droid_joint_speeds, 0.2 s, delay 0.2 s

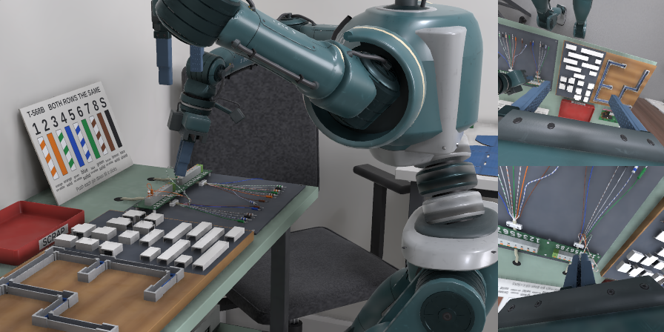R joints 88 25 -94 103 -104 74 -134, 463 -22 881, 21 15 -97, -56 83 0, 4. L joints 132 50 -98 113 -56 102 -116, 353 200 1126, 0 0 -100, 0 100 0, 110. Torso joints 347. Base. Camera -212 1418 1376, 33 -90 -29, -94 -35 1

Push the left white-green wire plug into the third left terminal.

[-0.14, 0.08, -0.01, -0.04, -0.32, -0.46, -0.26, 1.00, 0.00, 0.00, 0.00, 0.00, 0.00, 0.00, 0.00, 0.00, 0.000, 0.000, 0.000, 0.00]
